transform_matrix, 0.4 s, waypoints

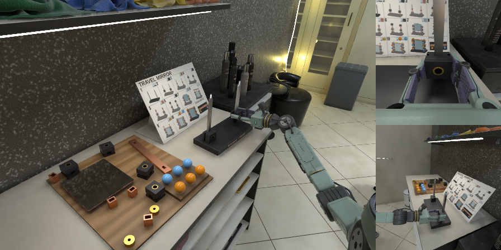R 800 -565 79, 98 -9 -15, -9 -100 0, 49. Base. Camera 377 434 625, 51 -70 -50, -80 -59 1
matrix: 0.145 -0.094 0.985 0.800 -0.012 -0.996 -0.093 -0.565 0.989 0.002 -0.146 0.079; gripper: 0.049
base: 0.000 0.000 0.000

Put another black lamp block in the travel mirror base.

matrix: 0.147 -0.093 0.985 0.800 -0.012 -0.996 -0.092 -0.565 0.989 0.002 -0.148 0.054; gripper: 0.037
